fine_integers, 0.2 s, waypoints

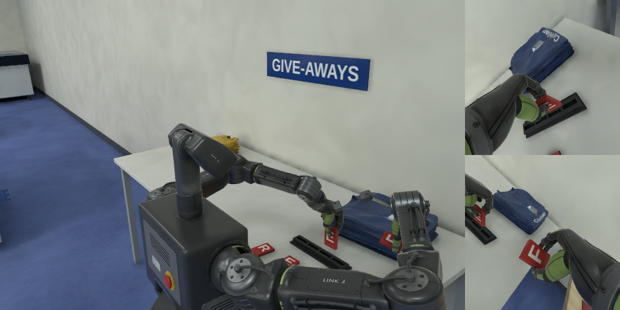R 530 -251 230, 8 14 -99, 94 30 12, 45, tips 15 19 124, 24 78 125, 6 78 125, -10 43 56, -22 41 51. L 556 13 123, 3 1 -100, -100 -4 -3, 6, tips 15 -37 123, 23 -58 124, 5 -59 124, -10 -43 56, -22 -41 51. Base. Camera -341 -766 828, 51 79 -34, 83 -55 -3
52958,-25071,22968,-18265,-25241,-2504,4460,1544,1866,12415,2419,7818,12548,635,7834,12499,-1012,4257,5597,-2212,4148,5054,55619,1286,12314,-22458,21584,-171,645,1461,-3696,12329,2284,-5811,12430,514,-5870,12442,-992,-4293,5588,-2173,-4147,5139,0,0,0

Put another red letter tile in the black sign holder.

52903,-25029,23005,-18261,-25244,-2503,3055,1628,3867,11994,2240,6838,12402,637,6731,12272,-1056,4201,5662,-2182,4149,5041,56175,-1813,8544,-22438,21583,-214,0,1743,-5917,11415,2134,-4524,11933,503,-4907,12014,-1004,-4322,5567,-2111,-4060,5210,36,16,0
